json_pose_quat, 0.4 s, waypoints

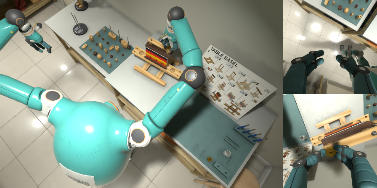R 588 -221 286, 1 0 -100, 57 82 0, 18, tips 0 -18 145, 12 17 146, -12 18 147. L 341 441 302, 0 0 -100, 0 -100 0, 30, tips 0 25 146, 12 -23 147, -12 -23 147. Base. Camera -25 -278 1102, 33 13 -93, 32 -95 -2
{"right": {"position": [0.588, -0.221, 0.286], "rotation": [0.005, 0.297, 0.955, 0.001], "gripper": 0.018, "thumb": [0.000, -0.018, 0.145], "index": [0.012, 0.017, 0.146], "middle": [-0.012, 0.018, 0.147]}, "left": {"position": [0.341, 0.441, 0.302], "rotation": [0.000, 1.000, -0.001, -0.001], "gripper": 0.030, "thumb": [0.000, 0.025, 0.146], "index": [0.012, -0.023, 0.147], "middle": [-0.012, -0.023, 0.147]}, "base": [0.000, 0.000, 0.000]}

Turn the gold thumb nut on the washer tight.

{"right": {"position": [0.588, -0.220, 0.286], "rotation": [0.005, 0.319, 0.948, 0.000], "gripper": 0.022, "thumb": [0.000, -0.021, 0.145], "index": [0.012, 0.019, 0.146], "middle": [-0.012, 0.020, 0.147]}}
